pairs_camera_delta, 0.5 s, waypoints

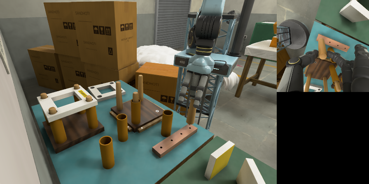R 255 6 729, -4 91 42, -52 34 -78, 21, tips 0 -24 175, 30 107 171, 0 20 177, -30 106 171. Base. Camera 1453, 0 -88 -47

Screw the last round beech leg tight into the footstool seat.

position x=-40 y=-33 z=+20 rotation rx=+0.2 ry=-30.5 rz=-16.4 grip=-15 thumb thumb_x=+0 thumb_y=+13 thumb_z=-5 index index_x=+0 index_y=-2 index_z=+1 middle middle_x=+0 middle_y=-18 middle_z=-7 ring ring_x=+0 ring_y=-8 ring_z=+4 | base forward=+0 left=+0 turn_left=+0.0
